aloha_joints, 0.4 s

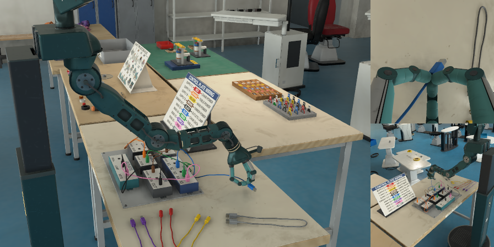R joints 10 38 58 4 -62 116, 657 -169 862, 12 -54 -83, -75 -60 28, 3, tips 0 -11 135, 7 4 133, -9 5 136. Torso joints 690. Base. Camera -182 -1478 1744, 37 85 -37, 92 -40 0
[0.171, 0.672, 1.011, 0.075, -1.076, 2.028, 0.02, 0.000, -0.011, 0.135, 0.007, 0.004, 0.133, -0.009, 0.005, 0.136, 0.690, 0.000, 0.000, 0.000]

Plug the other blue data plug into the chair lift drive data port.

[0.171, 0.674, 1.019, 0.075, -1.085, 2.029, 0.00, 0.000, -0.007, 0.134, 0.004, 0.002, 0.132, -0.003, 0.001, 0.132, 0.730, 0.000, 0.000, 0.000]
